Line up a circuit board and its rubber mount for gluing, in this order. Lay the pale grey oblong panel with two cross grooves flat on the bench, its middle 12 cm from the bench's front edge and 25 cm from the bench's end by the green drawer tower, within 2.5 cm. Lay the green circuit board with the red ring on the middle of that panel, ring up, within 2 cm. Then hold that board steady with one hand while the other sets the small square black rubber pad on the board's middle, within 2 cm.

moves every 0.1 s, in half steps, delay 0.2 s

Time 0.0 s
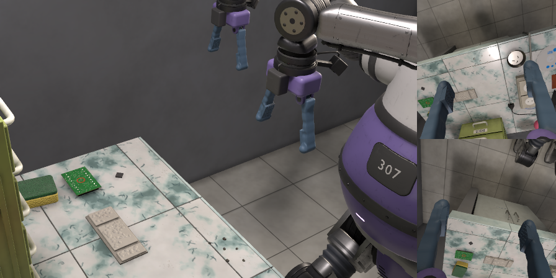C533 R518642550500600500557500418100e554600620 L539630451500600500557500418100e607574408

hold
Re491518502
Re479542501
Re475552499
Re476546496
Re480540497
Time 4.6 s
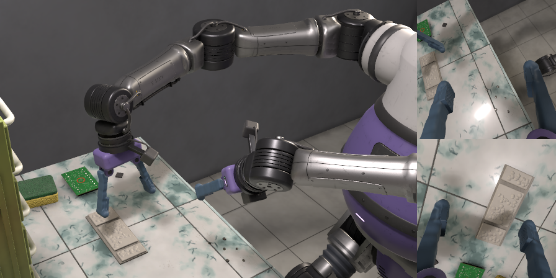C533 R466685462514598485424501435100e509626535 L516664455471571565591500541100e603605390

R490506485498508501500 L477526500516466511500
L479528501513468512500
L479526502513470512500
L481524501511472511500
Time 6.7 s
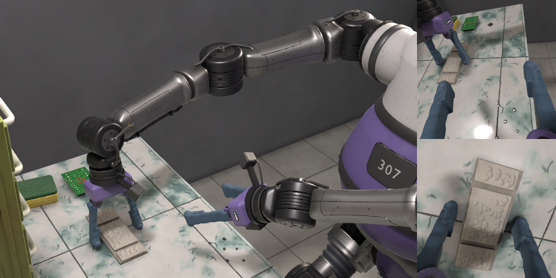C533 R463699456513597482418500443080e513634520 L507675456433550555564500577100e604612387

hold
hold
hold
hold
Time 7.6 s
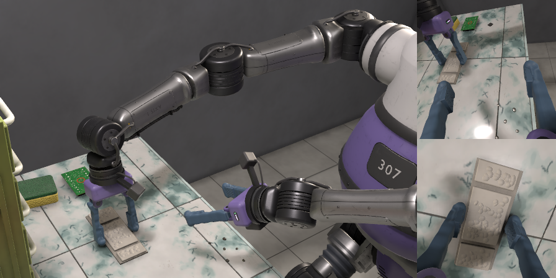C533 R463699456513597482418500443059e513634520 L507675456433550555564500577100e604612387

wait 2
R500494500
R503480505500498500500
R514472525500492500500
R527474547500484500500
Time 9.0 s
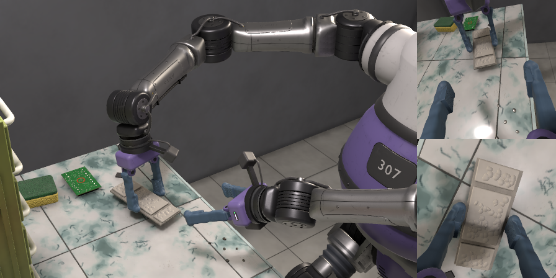C533 R476695479517597485435500424059e508631555 L507675456433550555564500577100e604612387

hold
hold
R500510500
R500520500
R500522500
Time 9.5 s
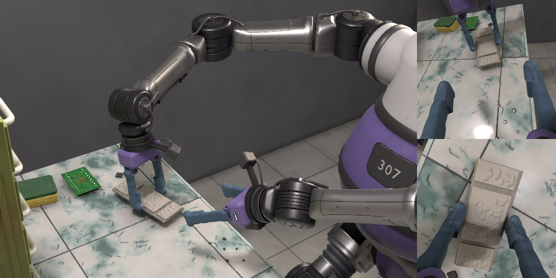C533 R477695480518597486436500423059e508631556 L507675456433550555564500577100e604612387

R500516500500500500521
R500508500
hold
hold
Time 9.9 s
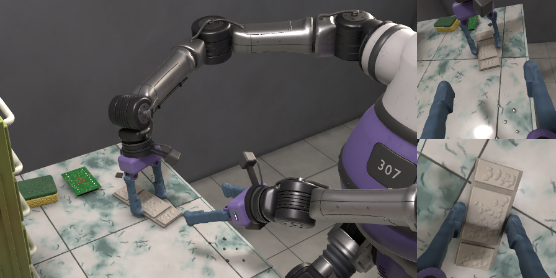C533 R477699480518597486436500423062e508633556 L507675456433550555564500577100e604612387

hold
hold
R500482500
R496464501501500502503
R477452510505504505500
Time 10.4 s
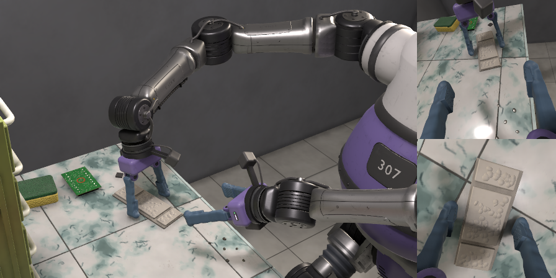C533 R477699480518597486436500423080e508633556 L507675456433550555564500577100e604612387

R455452521509510511500
R428470534514514516500e497468489
R407494543519516520500
R399504545521518520500
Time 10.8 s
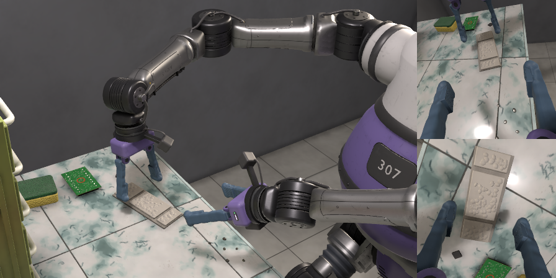C533 R470689483511599490433500426083e508628556 L507675456433550555564500577100e604612387

R400504547521520520497
R404504547521518520500
R414504541522516518500
R436504530517512515500
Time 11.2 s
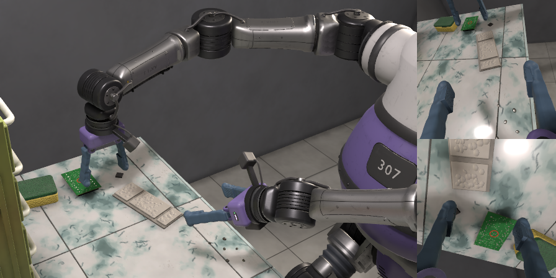C533 R448689494496600505423500436081e507625548 L507675456433550555563500577100e604612387

R457502520512508509500
R478502511 L500500500
hold
hold
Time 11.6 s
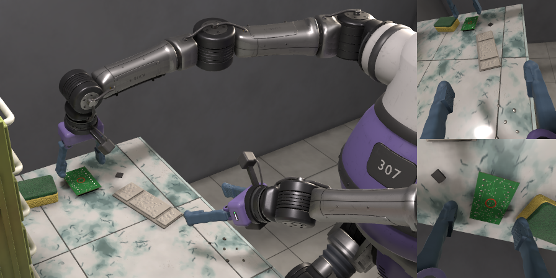C533 R436689500489598517418500443080e509626535 L507675456433550555563500577100e604612387

hold
R498512499499498502497
R496526501499498502494
R496534501500496500500
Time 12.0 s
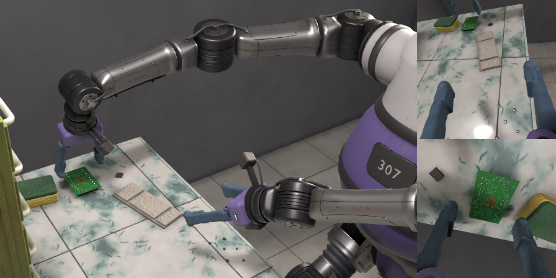C533 R436690500488598517418500443080e509627534 L507676456433550555564500577100e604612387

R496536499501496498497
R499530498
R501522498
R500512500
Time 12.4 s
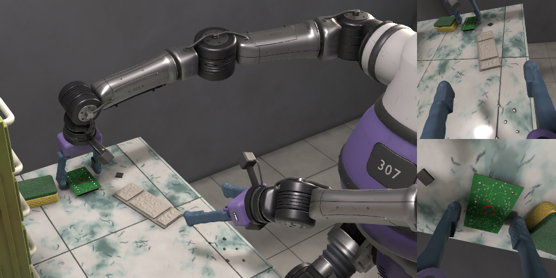C533 R435697500488598517420500441071e510630531 L507676456433550555563500577100e604612387

hold
R500502500
R500502500500500500484
hold
hold
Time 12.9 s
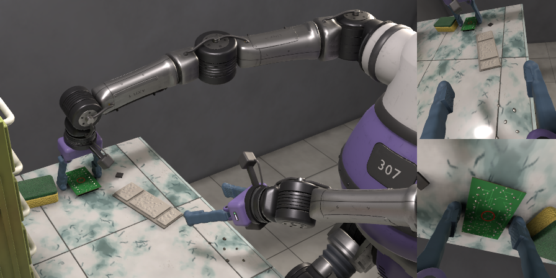C533 R435699500488598516419500441071e510632530 L507675456433550555564500577100e604612387

hold
hold
hold
R500502500500500500494
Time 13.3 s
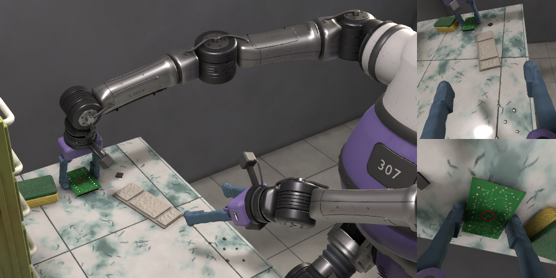C533 R435699500488598516419500441059e510632530 L507675456433550555564500577100e604612387

hold
hold
R500486500
R503470497
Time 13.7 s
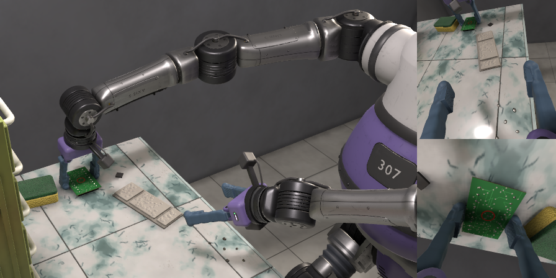C533 R435699500488598516419500441059e510632530 L507676456433550555564500577100e604612387

R523464490500494500500
R549468480500490500500
R570482471500488500500
R584496465501484498500
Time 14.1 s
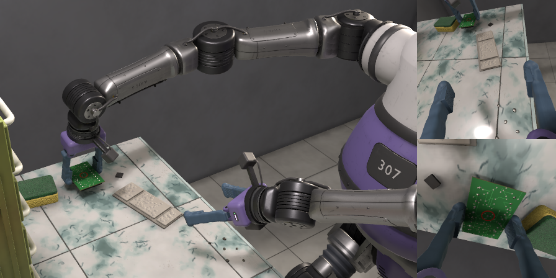C533 R439693498487598516421500438059e509628536 L507676456433550555564500577100e604612387

R591502463501482498500
R593504461501482498500
R587504462501484498500
R580504464501486498500
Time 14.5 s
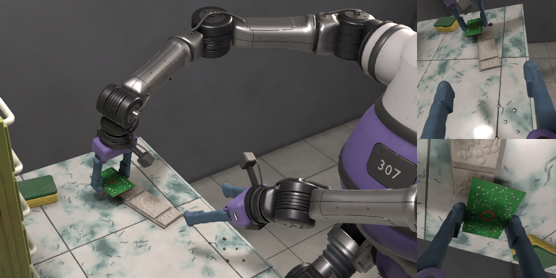C533 R457692490485598515429500429059e507625548 L507676456433550555564500577100e604612387

R561502473498488499500
R540502482498492499500
R519500491
R507500496
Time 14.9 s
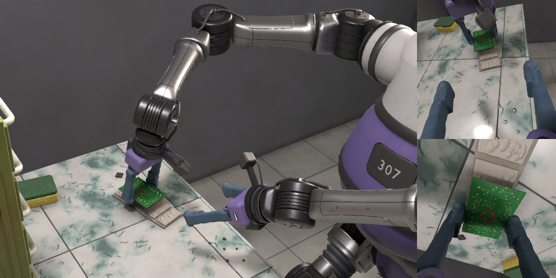C533 R472693484483598513437499422059e507624551 L507676456433550555564500577100e604612387

hold
R500500500
hold
R500508500
R500518500
R500520500
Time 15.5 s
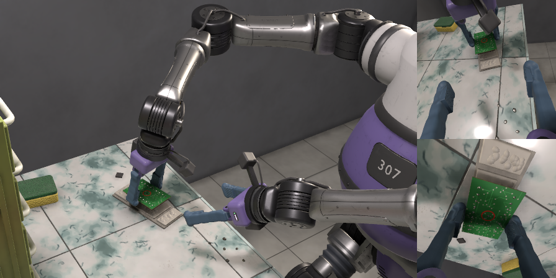C533 R474693483484598513437500422059e507624551 L507676456433550555564500577100e604612387

R500518500500498500521
hold
R502504501
hold
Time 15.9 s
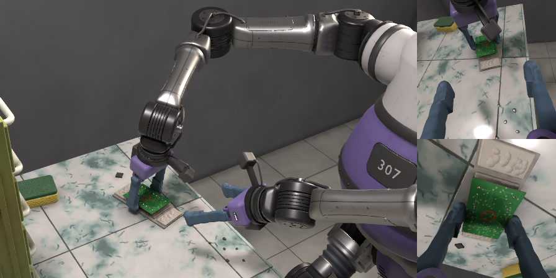C533 R474697483484598513438500422059e507626550 L507676456433550555564500577100e604612387

hold
hold
hold
hold
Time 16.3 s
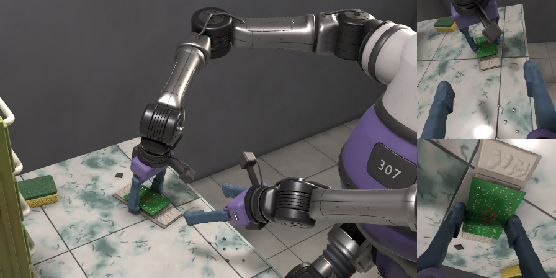C533 R474697483484598513438500421062e507626550 L507675456433550555564500577100e604612387

hold
hold
R498480499 L495504505
R498462501 L487508511500500500496
R491456512497492495500 L478512519
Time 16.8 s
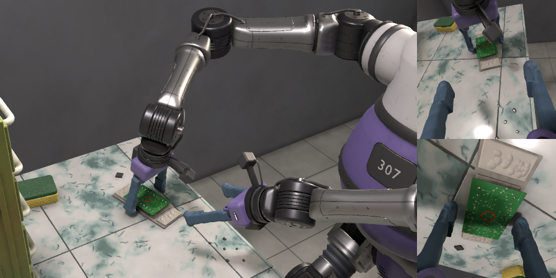C533 R474697483484598513438500421080e507626550 L507676456433550555563500577100e604612387

R483462524493482488490 L468514525500500500493
R475476537490476483500 L462520533
R474494543488472482482 L455524535500500500496
R474502543489470480500 L453526537
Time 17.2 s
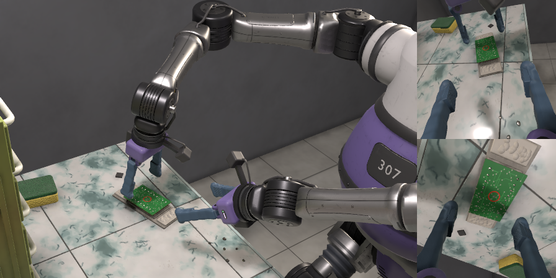C533 R472688486489599508445500416080e508623555 L501678461433550555564500577093e600615391

R474502543491470479492 L452526539500500500496
R474500543491470479500 L453526537
R473500545493472479493 L455524535
R474500543495472480500 L463520529
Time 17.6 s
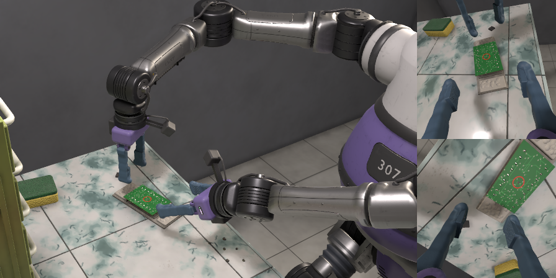C533 R466688496503600499466500406054e508624562 L491684469434550556564500577085e593624401

R477500537497474481497 L471514523500498500497
R482498526498480485500 L479510517
R489500518498486491500 L487508511
R495500509 L493504504
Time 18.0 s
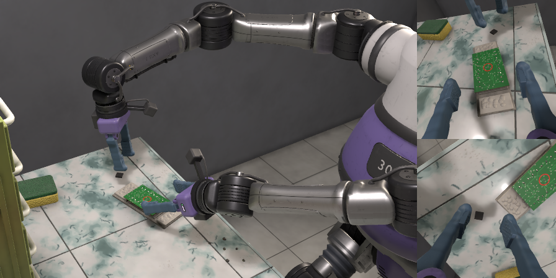C533 R460688505519598497485500401044e508626562 L483688475433550555564500577082e588632412

hold
hold
hold
R498516499500500500497
R498532501501500498494
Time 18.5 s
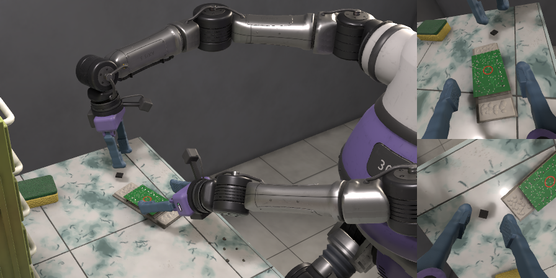C533 R459687507521598497489499401044e508626560 L482689476433550555564500577082e587634415

R498546501
R496548499500500500496
R498540499e500510492
R500526500
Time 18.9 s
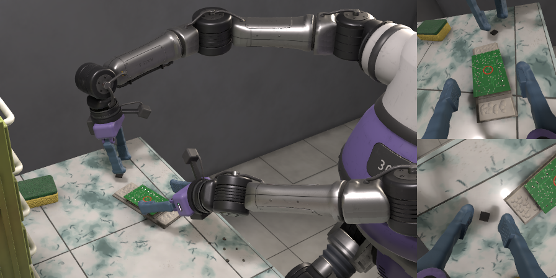C533 R459694507522597497489500401038e508629558 L482689476433550555563500577082e587634415

R500512500
hold
hold
R500508500500500500490
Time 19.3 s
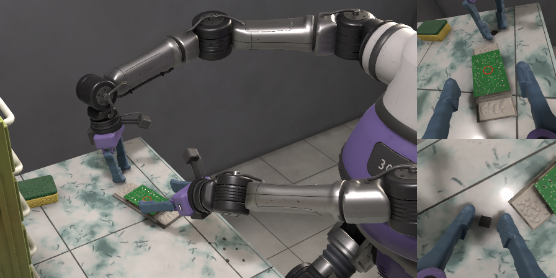C533 R459699507522598497489500401034e508630557 L482689476433550555563500577082e587634415

R500508500500500500490
R500508500500500500490
R500508500500500500485
hold
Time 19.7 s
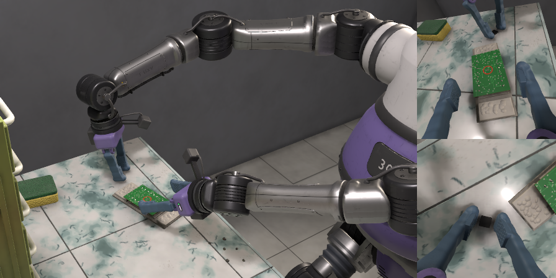C533 R459699507521598498489500401025e508631557 L482689476433550555563500577082e587634415

R501506498500500500496
hold
hold
R501490498
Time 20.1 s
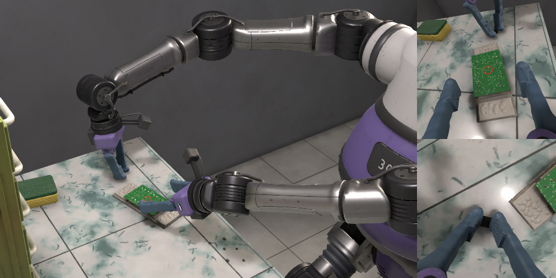C533 R459699507521598498489500401012e508631557 L482689476433550555563500577082e587634415

R501474498
R504450495
R510438486
R523456461
R539484434 L500500500
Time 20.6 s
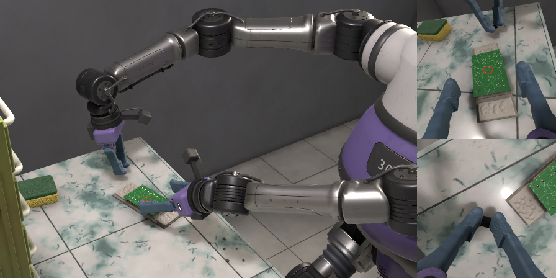C533 R459694506521598497489500401012e508628558 L482689476433550555563500577082e587634415

R545500427
R538502436
R527504453
R519502470
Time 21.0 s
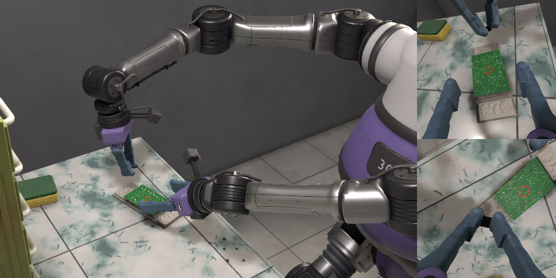C533 R466688494521598498489500401012e508626555 L482689476433550555563500577082e587634415

R508502486
hold
hold
hold
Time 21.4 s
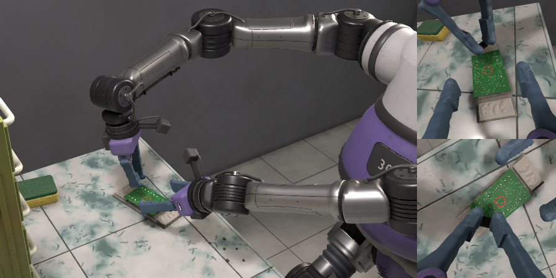C533 R470688487521598498489500401012e507627551 L482689476433550555563500577082e587634415

L500512500500500500497
L500524500500500500496
R500500500 L499526502
L500522500
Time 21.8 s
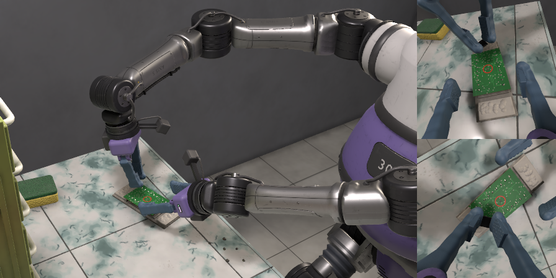C533 R470689487521598498489500401012e507627551 L482691476433550555563500577081e587635415

L500512500
L500504500
hold
L500500500500500500477
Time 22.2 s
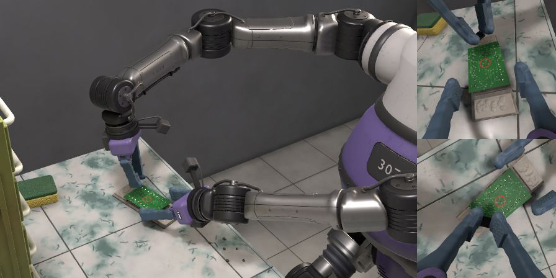C533 R470689487521598498489500401012e507627551 L482694476433550555563500577078e588639416

hold
hold
hold
hold
hold
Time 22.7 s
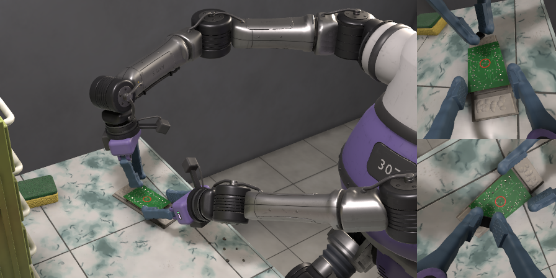C533 R470689487521598498489500401012e507627551 L482694476433550555563500577059e588639416

L500500500500500500495
hold
hold
R513502491
R526508480
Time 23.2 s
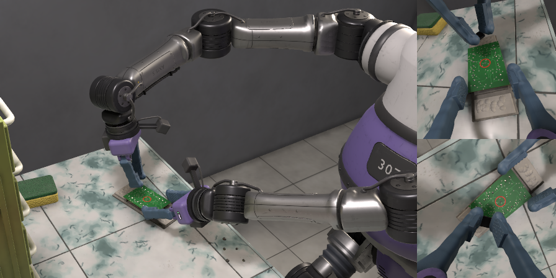C533 R470689487521598498489500401012e508627551 L482694476433550555563500577059e588639416

R529516477
R525524478
R516524486
R505520495500500500513
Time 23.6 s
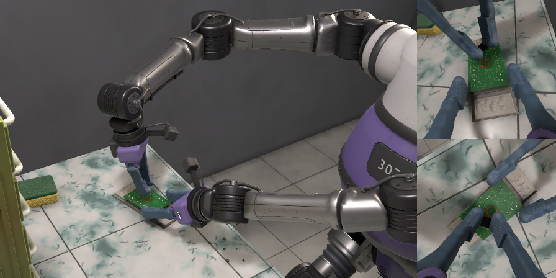C533 R475691483521598498489500401012e508627551 L482694476433550555563500577059e588639416

hold
R499504502
hold
hold
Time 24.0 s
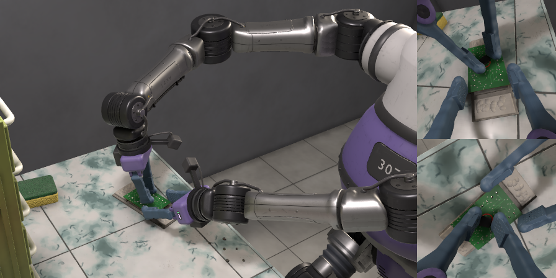C533 R477694482521598498489500401025e508629550 L482694476433550555563500577059e588639416

hold
R500486500
R500472500500500500515
R504456507
R509446519501500498536e498470522
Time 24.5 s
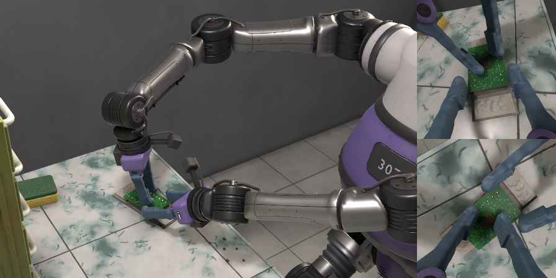C533 R477694482521598498489500401025e508629550 L482694476433550555563500577059e588639416

R511444528
R514452531500500500518 L500500500500500500510
R512464524 L500500500500500500509
R508476517 L500500500500500500525
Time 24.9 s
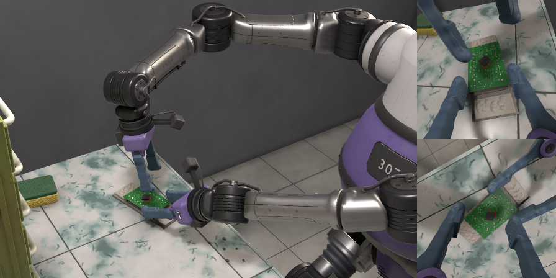C533 R478683486521598498489500401061e508623555 L482694476433550555563500577059e588639416

R504490507
R501498502
hold
R500500500 L500498500
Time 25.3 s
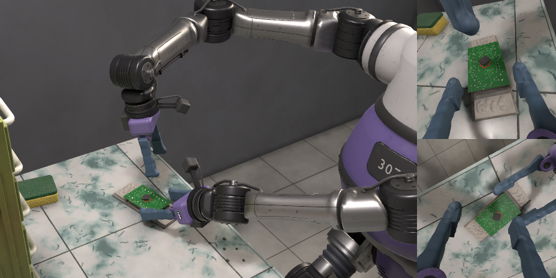C533 R480677489521598498489500401070e508621560 L482694476433550555563500577083e588639416

L503486497
L508472494500500500506
L521458483
L532450473500500500513
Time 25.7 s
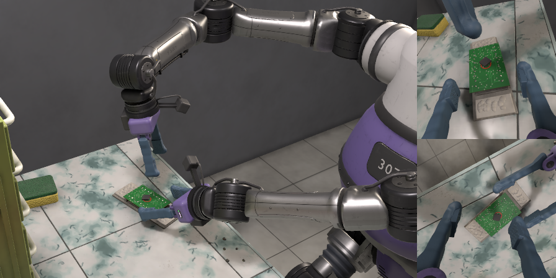C533 R480677489521598498489500401070e508621560 L482692476433550555563500577084e588638416

L540450467
L540458467500502500503
L532468473
L521480485
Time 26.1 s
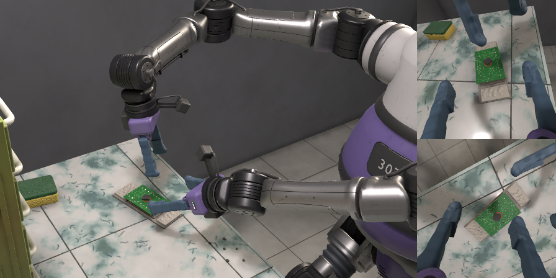C533 R480677489521598498489500401070e508621560 L490682470433550555563500577100e591625405

L510492494
L503498497
hold
hold
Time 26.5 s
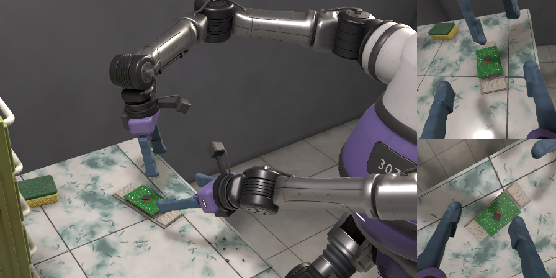C533 R480677489521598498489500401070e508621560 L494678467433550555564500577100e594619399

hold
hold
hold
hold
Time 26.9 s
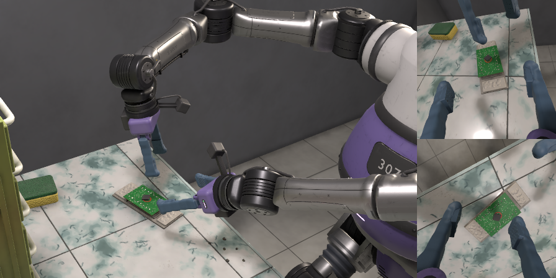C533 R480677489521598498489500401070e508621560 L494678466433550555564500577100e594619399

hold
hold
hold
hold
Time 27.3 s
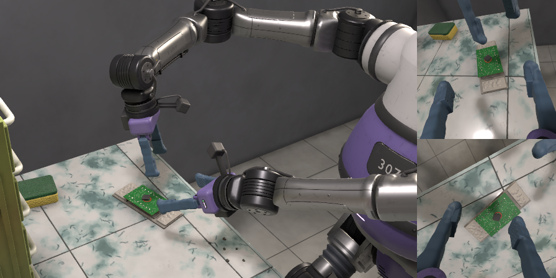C533 R480677489521598498489500401070e508621560 L494678466433550555564500577100e594619399

done
